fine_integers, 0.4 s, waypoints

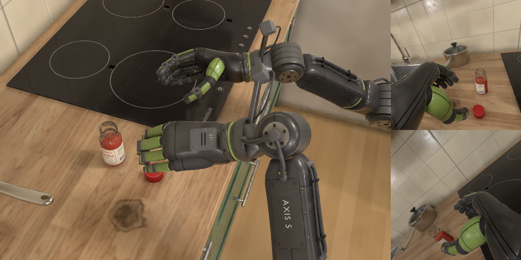R 669 -98 138, 53 82 -23, 84 -54 0, 74, tips 15 3 125, 21 91 126, 4 92 125, -12 92 122, -27 92 108. L 622 58 140, 50 -25 -83, -81 -48 -35, 57, tips 15 -11 124, 21 -83 126, 4 -84 125, -12 -84 122, -27 -86 109. Camera 411 507 737, 22 -63 -74, -94 -34 1
66897,-9832,13812,-18310,-9973,-14519,7361,1494,259,12453,2103,9081,12563,402,9160,12534,-1246,9211,12165,-2733,9178,10828,62179,5824,14045,-24917,15743,-8922,5733,1518,-1114,12434,2104,-8333,12557,407,-8363,12524,-1246,-8410,12166,-2743,-8574,10904

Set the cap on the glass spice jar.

70394,-5679,8796,-17575,-10713,-13894,7403,1507,226,12451,2099,9100,12561,400,9179,12535,-1251,9278,12180,-2734,9433,10756,65527,2380,6624,-25067,16534,-5171,5846,1530,-1060,12434,2100,-8357,12557,407,-8366,12526,-1249,-8392,12165,-2745,-8659,10897
